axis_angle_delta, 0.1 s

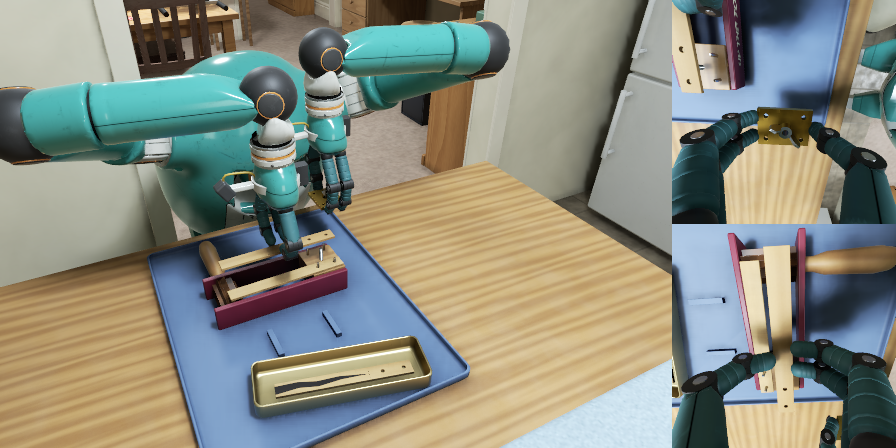R 476 -110 78, 0 0 -100, -100 5 0, 14, tips 0 -17 130, 12 14 131, -12 14 131. L 388 11 90, 1 -1 -100, -100 5 -1, 53, tips 0 36 146, 12 -35 146, -12 -35 146. Base. Camera 1054 -324 531, -73 39 -56, 48 88 -1

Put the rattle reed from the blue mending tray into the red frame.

right position: -0.9 0.0 -0.7; rotation: 0.03 1.00 -0.03 0.4; gripper: 0.0; thumb: 0.0 0.7 -0.4; index: 0.0 -0.4 -0.2; middle: 0.0 -0.4 -0.2
left position: 0.0 0.0 0.1; gripper: 3.9; thumb: 0.0 -1.1 -0.2; index: 0.0 0.9 -0.1; middle: 0.0 0.8 -0.1
base: 0.0 0.0 0.0
